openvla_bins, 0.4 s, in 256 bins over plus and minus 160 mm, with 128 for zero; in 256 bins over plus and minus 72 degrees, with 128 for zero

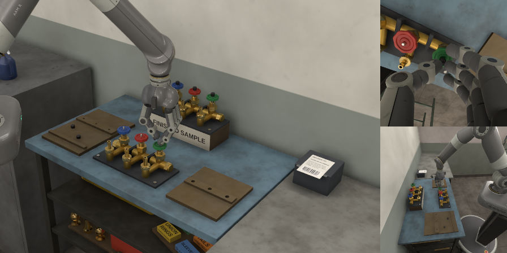R -94 23 1592, -2 88 48, 97 14 -22, 2, tips 0 -14 176, 30 12 178, 0 11 179, -30 11 178. Base. Camera 917, 2 -88 -48

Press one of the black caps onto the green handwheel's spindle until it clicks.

128 129 129 128 128 128 0 128 135 125 128 123 127 128 123 126 128 123 127 128 128 128
